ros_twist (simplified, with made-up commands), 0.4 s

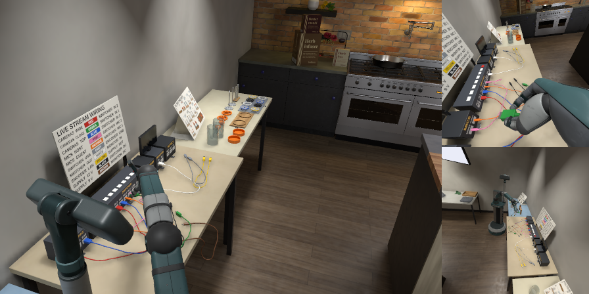R 476 637 1163, -25 65 -72, 94 -2 -35, 7, tips 14 30 124, 16 59 126, 7 45 62. Base. Camera -294 -336 2043, 71 52 -48, 60 -80 3

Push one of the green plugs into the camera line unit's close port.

twist: {linear: {x: 0.000, y: 0.000, z: 0.000}, angular: {x: 0.00, y: 0.00, z: 0.00}}
gripper: {position: 0.000}
thumb: {thumb_x: 0.000, thumb_y: 0.000, thumb_z: 0.000}
index: {index_x: 0.000, index_y: 0.000, index_z: 0.000}
middle: {middle_x: 0.000, middle_y: 0.000, middle_z: 0.000}
cmd_vel: {linear: {x: -0.166, y: 0.001}, angular: {z: -0.040}}
